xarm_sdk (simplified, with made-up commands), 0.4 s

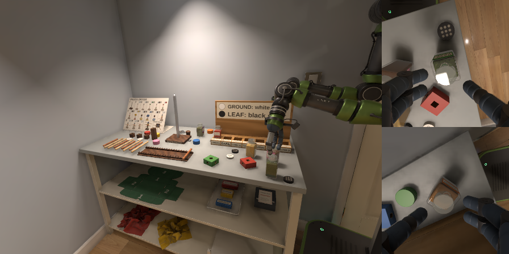R 490 -166 132, 0 0 -100, -99 12 0, 47, tips 0 -33 145, 12 32 147, -12 31 147. L 390 294 134, 0 0 -100, 10 100 0, 46, tips 0 32 146, 12 -31 147, -12 -31 147. Base. Camera 224 1038 478, 61 -73 -31, -78 -62 -6
right.set_servo_cartesian([490.0, -165.8, 132.3, 179.9, 0.2, -96.9])
right.set_gripper_position(318)
right.move_thumb(0.0, -32.7, 145.3)
right.move_index(11.5, 31.6, 147.0)
right.move_middle(-11.5, 31.5, 147.0)
left.set_servo_cartesian([390.1, 294.3, 134.0, -180.0, -0.2, 174.4])
left.set_gripper_position(312)
left.move_thumb(0.0, 32.3, 145.6)
left.move_index(11.5, -31.1, 146.7)
left.move_middle(-11.5, -31.2, 146.6)
base.move(0.0, 0.0, 0.0)

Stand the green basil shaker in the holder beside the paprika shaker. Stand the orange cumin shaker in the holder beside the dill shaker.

right.set_servo_cartesian([493.5, -165.7, 132.5, 179.9, -0.1, -97.0])
right.set_gripper_position(320)
right.move_thumb(0.0, -32.8, 145.2)
right.move_index(11.5, 31.0, 147.0)
right.move_middle(-11.5, 31.2, 147.0)
left.set_servo_cartesian([391.0, 295.5, 133.5, -180.0, -0.2, 174.4])
left.set_gripper_position(315)
left.move_thumb(0.0, 32.5, 145.6)
left.move_index(11.5, -31.3, 146.7)
left.move_middle(-11.5, -31.4, 146.5)
base.move(-0.1, -0.1, 0.0)
